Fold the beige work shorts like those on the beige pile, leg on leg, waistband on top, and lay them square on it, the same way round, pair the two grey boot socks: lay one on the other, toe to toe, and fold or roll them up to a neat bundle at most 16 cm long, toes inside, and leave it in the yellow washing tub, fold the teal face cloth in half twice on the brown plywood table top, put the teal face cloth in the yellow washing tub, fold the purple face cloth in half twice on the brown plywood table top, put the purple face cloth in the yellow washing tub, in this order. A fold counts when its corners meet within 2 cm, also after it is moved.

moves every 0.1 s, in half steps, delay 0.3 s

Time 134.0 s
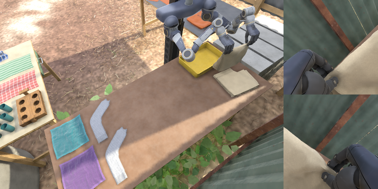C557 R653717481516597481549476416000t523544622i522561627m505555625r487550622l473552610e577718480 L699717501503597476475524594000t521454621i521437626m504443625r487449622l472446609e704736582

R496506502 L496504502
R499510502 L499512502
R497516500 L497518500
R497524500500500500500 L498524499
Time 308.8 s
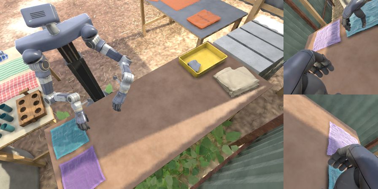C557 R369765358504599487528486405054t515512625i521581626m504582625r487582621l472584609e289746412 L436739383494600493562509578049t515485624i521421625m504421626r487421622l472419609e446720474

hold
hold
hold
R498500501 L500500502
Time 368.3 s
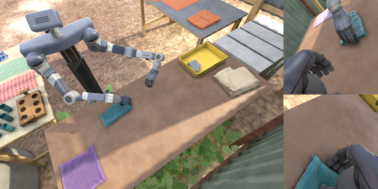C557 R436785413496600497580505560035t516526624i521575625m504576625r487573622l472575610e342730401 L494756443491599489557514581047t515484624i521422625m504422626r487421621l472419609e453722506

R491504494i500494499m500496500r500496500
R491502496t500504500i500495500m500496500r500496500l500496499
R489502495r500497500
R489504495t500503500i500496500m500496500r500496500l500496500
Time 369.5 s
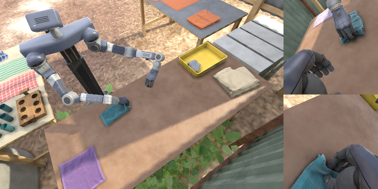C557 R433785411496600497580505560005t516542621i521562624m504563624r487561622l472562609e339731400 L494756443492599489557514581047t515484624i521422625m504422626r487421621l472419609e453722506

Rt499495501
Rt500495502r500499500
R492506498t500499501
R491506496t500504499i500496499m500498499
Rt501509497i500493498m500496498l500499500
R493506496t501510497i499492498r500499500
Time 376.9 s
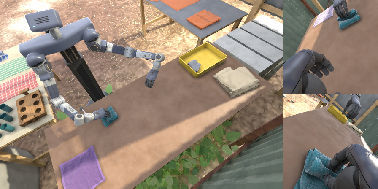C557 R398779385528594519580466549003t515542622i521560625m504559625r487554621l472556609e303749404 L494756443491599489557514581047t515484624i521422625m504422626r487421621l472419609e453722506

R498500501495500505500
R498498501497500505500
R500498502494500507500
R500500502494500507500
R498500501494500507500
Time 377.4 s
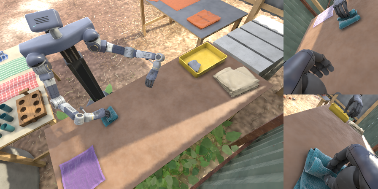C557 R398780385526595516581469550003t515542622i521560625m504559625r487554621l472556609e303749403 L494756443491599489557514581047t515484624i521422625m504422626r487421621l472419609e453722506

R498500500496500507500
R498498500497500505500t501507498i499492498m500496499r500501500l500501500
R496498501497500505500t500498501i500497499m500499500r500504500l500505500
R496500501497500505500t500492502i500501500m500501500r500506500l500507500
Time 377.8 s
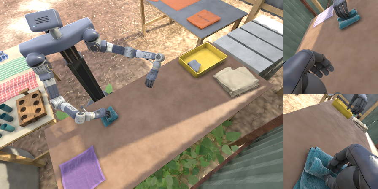C557 R398780385521597512582476551003t515542622i521560625m504559625r487554621l472556609e303748402 L494756443491599489557514581047t515484624i521422625m504422626r487421621l472419609e453722506

R496498499497500505500t500490502i500503500m500503500r500507500l500507500
R494498499497500505500t500490501i500505500m499504500r500505500l500505500
R494500499497500505500t500495500i500503500
R494500499497500505500i500502500m500502500r500503500l500503500
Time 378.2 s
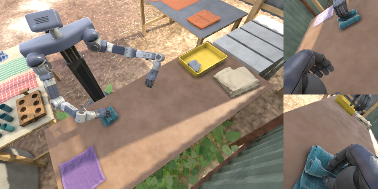C557 R398780384516598510583481552009t515536624i521560625m504560625r487559621l472562609e304747401 L494756443492599489557514581047t515484624i521422625m504422626r487421621l472419609e453722506

R494498499495500505500t500499500i500501500m500502500
R492498498495500505500
R489500495496500507500t500499500i500501500r500501500l500501500
R489500495496500507500m500501500
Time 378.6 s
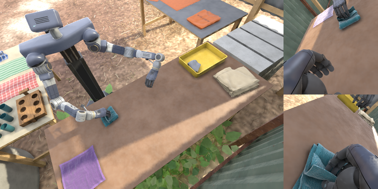C557 R397780384512599507584486552019t515529625i521564625m504564625r487564621l472566609e305746400 L494756443491599489557514581047t515484624i521422625m504422626r487421621l472419609e453722506

R489500495496500507500t500499500i500501500r500501500l500501500e497490487
R487498495496500507500i500501500
R487498493495500505500t500499500i500501500m500501500r500501500l500501500
R487500495495498505500i500501500
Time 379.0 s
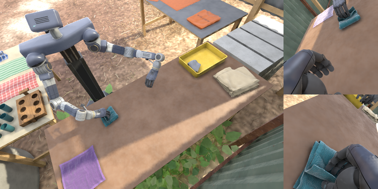C557 R395780383507600504585492553022t515528625i521565625m504565625r487565621l472567609e305746399 L494756443491599489557514581047t515484624i521422625m504422626r487421621l472419609e453722506

R485500494496500507500t500499500i500501500m500501500r500501500l500501500
R483498492497500505500
R483498492497500505500t500499500i500501500m500501500l500501500
R481500492497500505500
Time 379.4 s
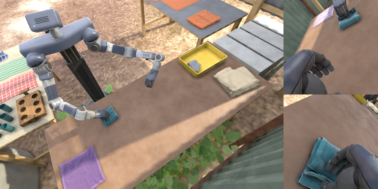C557 R393780381502600501585498553024t515528625i521566625m504566625r487567621l472568609e304745397 L494756443492599489557514581047t515484624i521422625m504422626r487421621l472419609e453722506

R482500490497500503500t500499500i500501500m500501500r500501500l500501500
R482498490497500503500
R481498492497500505500t500499500i500501500m500501500r501501500l500501500
R485498494
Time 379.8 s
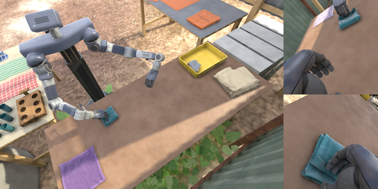C557 R389780379498600498585503553026t515527625i521567625m504567625r487567621l472569609e302744396 L494756443491599489557514581047t515484624i521422625m504422626r487421621l472419609e453722506

R487498495497500503500t500498500i500501500m500501500r500502500l500502500
R489496495i500501500
R493490496500500502500t500498500i500502500m500502500r500502500l500502500
R493480496
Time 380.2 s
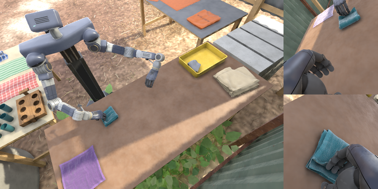C557 R386780377495600496585506553027t515526625i521568626m504568625r488568621l472570609e302744396 L494756443491599489557514581047t515484624i521422625m504422626r487421621l472419609e453722506

R494472499t500499500m500502500r500501500l500502500
R494468499i500501500
R496466499t500499500r500501500
R496470499
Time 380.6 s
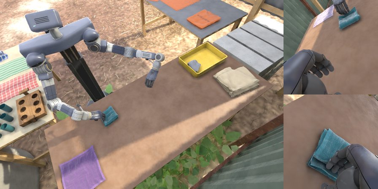C557 R385778376493600495584508553031t515524625i521570626m504570625r488570621l472572609e301743395 L494756443491599489557514581047t515484624i521422625m504422626r487421621l472419609e453722506

R496476501
R498484501
R498490501
hold
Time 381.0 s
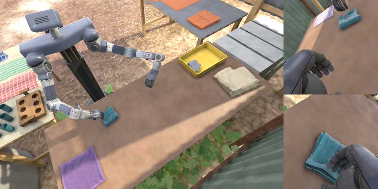C557 R384771376493600495584508553033t515523625i521571626m504571625r488571622l472574609e302741393 L494756443491599489557514581047t515484624i521422625m504422626r487421621l472419609e453722506

hold
hold
R495500505t500501500i500498500m500498500r500498500l501498500
R493502511
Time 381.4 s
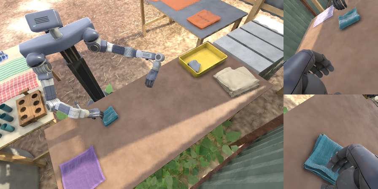C557 R384769376493600495584508553033t515523625i521571626m504571625r488572622l472574609e302741392 L494756443491599489557514581047t515484624i521422625m504422626r487421621l472419609e453722506

R490506518498500501500i500499500
R486510523497500503500
R486512523499500504500
R489514520499500504500
R490516516497500503500
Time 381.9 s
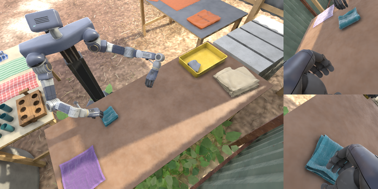C557 R383770378493600495584509553031t515524625i521569626m504569625r488570621l473572609e301742394 L494756443491599489557514581047t515484624i521422625m504422626r487421621l472419609e453722506

R491518512497500503500
R494518507
R498520501500500502500
R498522501
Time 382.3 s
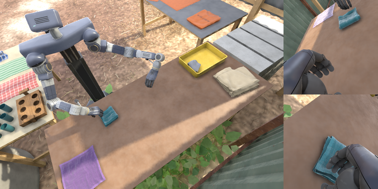C557 R381773382490599493584512553030t515524625i521569626m504569625r488570621l473572609e299745397 L494756443491599489557514581047t515484624i521422625m504422626r487421621l472419609e453722506

R498522501
R498518501
R498512501
hold
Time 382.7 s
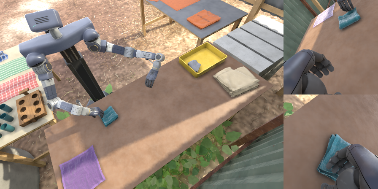C557 R380778383488599493584514553030t515524625i521569626m504569625r488570621l473572609e299746399 L494756443491599489557514581047t515484624i521422625m504422626r487421621l472419609e453722506

hold
hold
hold
R498500500
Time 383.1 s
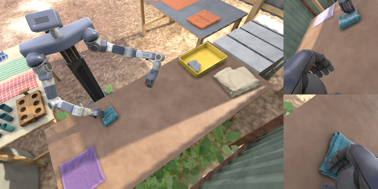C557 R380781383488599493584514553030t515524625i521569626m504569625r488570621l473572609e299747400 L494756443491599489557514581047t515484624i521422625m504422626r487421621l472419609e453722506

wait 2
R496500501
R496502501
R498502501
hold
R498502501
hold
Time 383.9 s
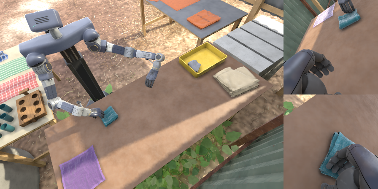C557 R380781383488599493584514553030t515524625i521569626m504569625r488570621l473572609e299747400 L494756443492599489557514581047t515484624i521422625m504422626r487421621l472419609e453722506

hold
R498500500
R498502500
hold
hold
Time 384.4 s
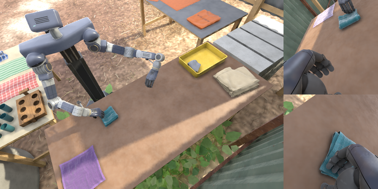C557 R380782383488599493584514553030t515524625i521569626m504569625r488570621l473572609e299747400 L494756443492599489557514581047t515484624i521422625m504422626r487421621l472419609e453722506

R498500501
R498502501
Rm501501500
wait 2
R498494501
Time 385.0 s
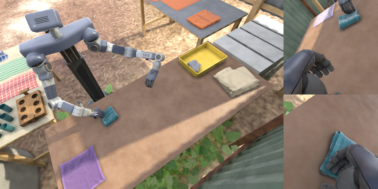C557 R380782383488599493584514553030t515524625i521569625m504569625r488570621l473572609e299747400 L494756443491599489557514581047t515484624i521422625m504422626r487421621l472419609e453722506

R498488501
R498480500
R498474500
R498472501m499500500
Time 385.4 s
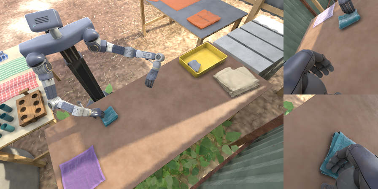C557 R380781383488599493584514553031t515524625i521569625m505569625r488570621l473572609e299747400 L494756443491599489557514581047t515484624i521422625m504422626r487421621l472419609e453722506

R496472501
R495476497500502498500
R494480492503504495500
R491480488504504493500
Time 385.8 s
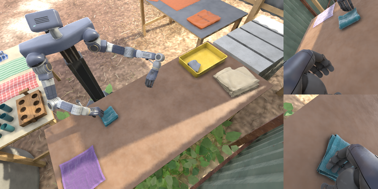C557 R380776383488599493584514553031t515524625i521569625m504570625r488570621l473572609e299746399 L494756443491599489557514581047t515484624i521422625m504422626r487421621l472419609e453722506

R488482483503504495500
R485486478503504495500
R484488474503504495500
R487490478503504495500
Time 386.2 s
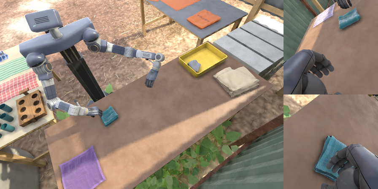C557 R379772381492600495586510551031t515524625i521569625m504570625r488570621l473572609e298745398 L494756443491599489557514581047t515484624i521422625m504422626r487421621l472419609e453722506

R491494488
R493498494
hold
hold
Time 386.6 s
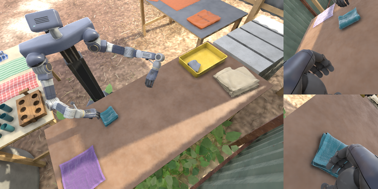C557 R377769376495600498587505548031t515524625i521569625m504570625r488570621l473572609e297745397 L494756443492599489557514581047t515484624i521422625m504422626r487421621l472419609e453722506

hold
R494498499 L492498498500500498500
R491496496500502498500r500501500l500501500 L487498493
R486492489500504498500 L477498486500502498500
R479490485500504498500t500499500i500501500m500501500r500501500 L466498480500504498500
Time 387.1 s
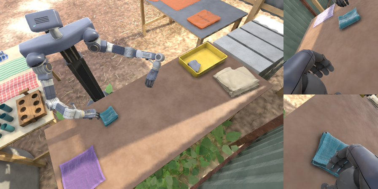C557 R376769376495600497587505548031t515524625i521569625m504570625r488570621l473572609e297745397 L494756443492599489557514581047t515484624i521422625m504422626r487421621l472419609e453722506

R473486477500504498500 L455498473502504499500
R467484474500506498500i500502500m500501500r500501500l500501500 L446500467503506497500
R464482469500506498500 L437500463503508497500
R462480469501506496500t500499500m500501500r500502500l500502500 L432500459503508497500e487520493
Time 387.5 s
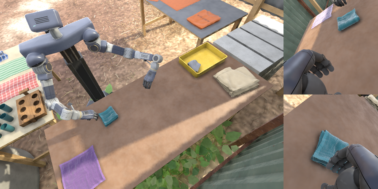C557 R373768373496600498589504546032t515523625i521570626m504570625r488571622l473572609e295745398 L489756440493599489559513580047t515484624i521422625m504422626r487421621l472419609e451725506

R462480469501506496500i500501500r500501500 L430502459503506497500
R464482469500508498500t501498500i500501500m500502500r500501500l500502500 L432504459503506497500
R464482469500508498500r500501500 L433504460503508497500
R466482469500506498500t500498500i500501500m500502500 L433504460503508497500
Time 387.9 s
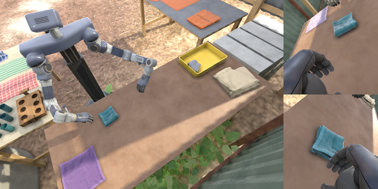C557 R366764366499600499591502542034t514523625i521571626m504571625r488572622l473574609e292744397 L476756431495600492563509577047t515484624i521422625m504422626r487421621l472419609e448730505

R468484472500506498500i500501500r500501500e484488490 L432504459503506497500
R469484474501508496500i500502500r500502500l500501500e483488492 L433504462503506497500
R471484475501508496500t500499500 L433506462503508497500
R473486477502506499500t500499500m500501500l500502500 L435506462503508497500e499504477
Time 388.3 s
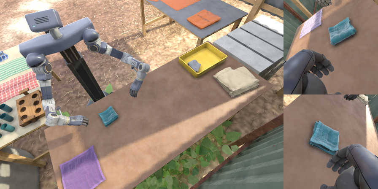C557 R359760359500600499593500537037t515521625i521573626m504573625r488573622l473575609e289743396 L461757422498600495567505574047t515484624i521422625m504422626r487421621l472419609e445734502

R476486478500506498500t500499500 L435506462503506497500e500502475
R476486478500506498500t500498500i500501500m500502500r500501500 L435506462503506497500e497502470
R476486478500506498500 L433508462503508497500e495502468
R478488480500504498500i500501500r500501500l500501500 L434508464503508497500
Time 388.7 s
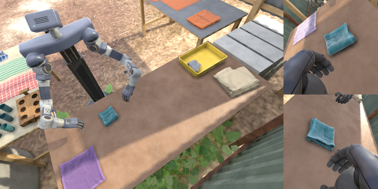C557 R353757354502600500595498532040t515520625i521574626m503574625r488575622l473577609e286741394 L447759413500600498571501570047t515484624i521422625m504422626r487421621l472419609e443736497

R479488483500504498500i500501500r500501500 L434508464503506497500
R480488481500506498500t500499500i500501500m501501500r500501500l500502500 L435508462503506497500
R480488481500506498500l500501500 L436510464503508497500
R480488481500504498500t500498500i500501500m500501500r500501500l500501500 L436510464503508497500
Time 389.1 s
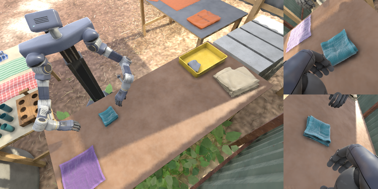C557 R348754349504600501596496529043t515518625i521575626m503576625r487576622l473578609e284740393 L433761405503600501575497566047t515484624i521422625m504422626r487421621l472419609e442736491

R481488483500504498500r500501500 L436510464500506498500
R483488484500504498500i500502500m500501500r500502500l500501500 L436510466500506498500e495492460
R483490486500504498500r500501500l500501500 L438514467503506497500
R485490486500506498500t500499500m500501500r500501500l500501500 L438516467
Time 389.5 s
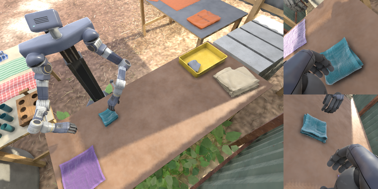C557 R344752344506600501597494525045t515517625i521576626m504577626r487577622l473579609e283738392 L419763396506600503578493562047t515484624i521422625m504422626r487421621l472419609e441736482

R485490486500506498500m500501500l500501500 L436518466500504498500
R487490487500504498500t500499500i500501500m500501500r500501500l500501500 L437518469500506498500
R488492489500504498500l500501500 L443518470502506499500
R492494492500504500500t500499500m500501500r500501500l500501500 L449516474502504499500
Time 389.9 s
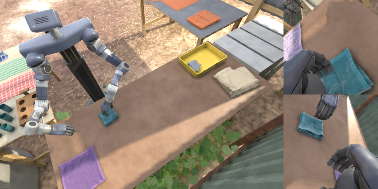C557 R340750340508600501598492521047t515516625i521578626m504578626r487578622l472580609e281736390 L403767388508600505581491558047t515484624i521422625m504422626r487421621l472419609e438734470

R493494494500504500500 L458514480500504498500
R495494497 L466510486
R498496500 L478506491500502498500
R500496500 L489504495
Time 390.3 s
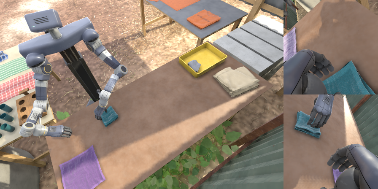C557 R338749337508600502598492518049t515515625i521579626m504579626r487579622l472581609e280735389 L392771381510599507583488555047t515484624i521422625m504422626r487421621l472419609e433733461

L496500499
L500500502
hold
hold
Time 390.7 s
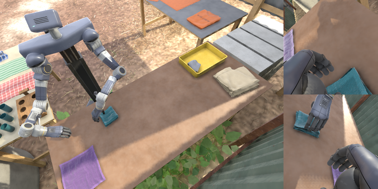C557 R338748336508600502598491517049t514515625i521579626m504579626r487579622l472581609e280735389 L389772380511599507583487554047t515484624i521422625m504422626r487421621l472419609e432733459

hold
hold
R503498505 L503498505
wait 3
L501504502
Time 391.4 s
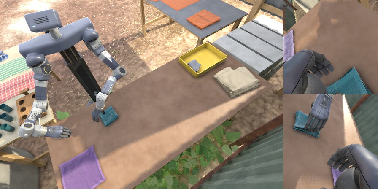C557 R338748337508600502598491517049t514515625i521579626m504579626r487579622l472581609e280735389 L389772380511599507583487554047t515484624i521422625m504422626r487421621l472419609e432733459

L501508502
L501514502e501500502
L500518502e501500502
L500518502
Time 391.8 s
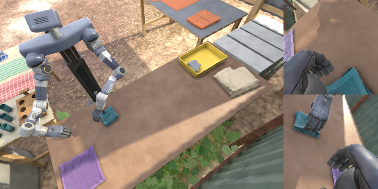C557 R338748337508600502598491517049t514515625i521579626m504579626r487579622l472581609e281735389 L389773380511599507583487554047t515484624i521422625m504422626r487421621l472419609e432733459

L499520504
L499522504
L501522502498500501500
L501520502
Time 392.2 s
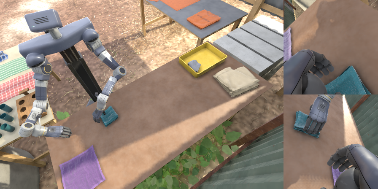C557 R338748337508600502598491517049t514515625i521579626m504579626r487579622l472581609e281735389 L389778380511599507583487554047t515484624i521422625m504422626r487421621l472419609e431734460

L501518502
L500514502
L500510502
hold
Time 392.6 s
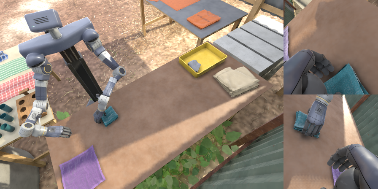C557 R338748337508600502598491517049t514515625i521579626m504579626r487579622l472581609e281735389 L389782380510599506583488554047t515484624i521422625m504422626r487421621l472419609e431736461

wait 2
L501500502m500499500
L501502502t500501501
L500504502
Lt500501500
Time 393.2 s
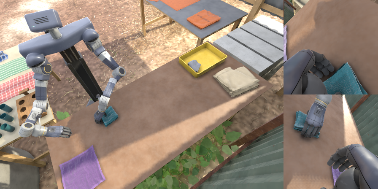C557 R338748337508600502598491517049t514515625i521579626m504579626r487579622l472581609e281735389 L389784380510599506583488554047t515484624i521422625m504422626r487421621l472419609e430736461

L501504502
R501500502500502500500
Li500499500
hold
L501506502
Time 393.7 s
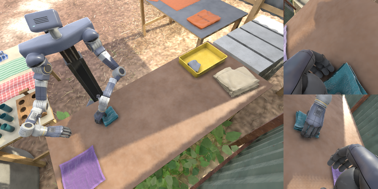C557 R338748337508600502598491517049t514515625i521579626m504579626r487579622l472581609e281735389 L389784380510599506583488554047t515485624i521423625m504422625r487421621l472419609e430736462

Li500498500
Lm500499500
Li500498501
hold
Li500497501
hold
Lt500499500
hold
L501506504t500497500i500501500m500501500r500506500l500506500
L503506505503500497500t500492499i500505499m500502499
L504506507t501486498i500508499m500504499l500505500
